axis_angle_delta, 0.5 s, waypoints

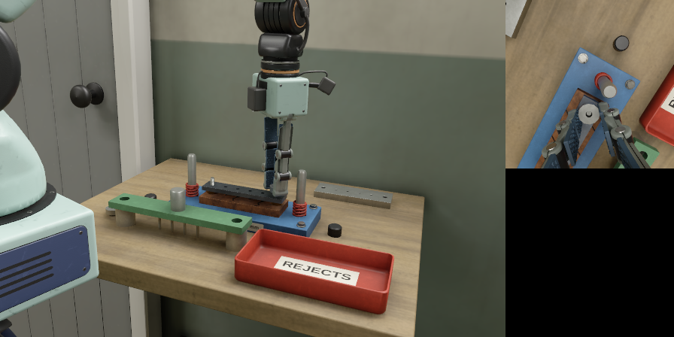R 480 -59 84, 1 -1 -100, -47 -88 0, 26. Base. Camera -134 -499 355, 74 59 -31, 63 -77 3

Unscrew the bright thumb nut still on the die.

position: 0.1 0.0 0.0; rotation: 0.02 0.02 -1.00 7.0; gripper: 3.9
base: 0.0 0.0 0.0
